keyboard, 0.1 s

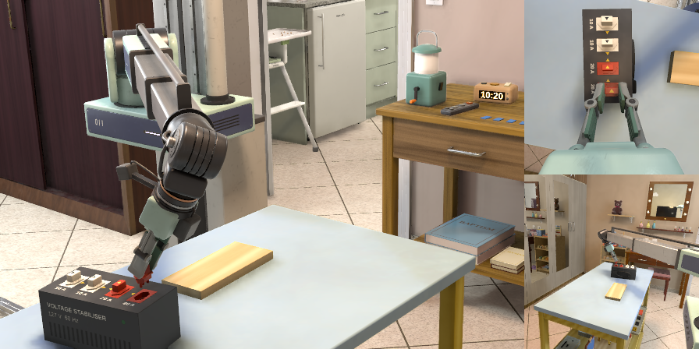R -207 539 1271, -44 86 25, 47 -2 88, 22. Base. Camera 686, -1 30 95, 100 4 0

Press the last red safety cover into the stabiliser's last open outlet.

> f1 x22
